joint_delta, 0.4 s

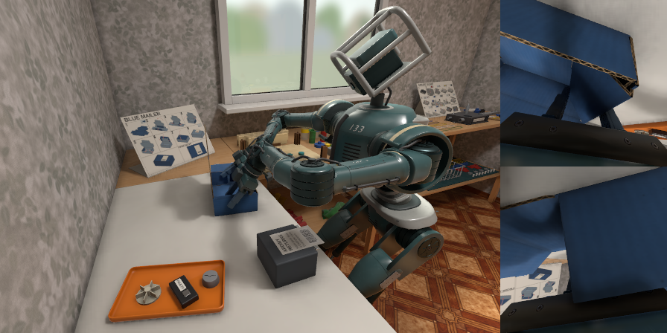R joints 75 61 -91 126 19 -61 80, 527 -214 50, 85 7 -53, -8 100 0, 2. L joints 92 17 -97 103 54 -79 99, 513 -6 49, 59 -6 -81, -8 99 -13, 50. Torso joints 249. Base. Camera 536 751 495, -12 -91 -40, -99 14 -3

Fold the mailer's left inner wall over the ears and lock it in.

R498493493484522506491499 L501447475450513456470499 T499
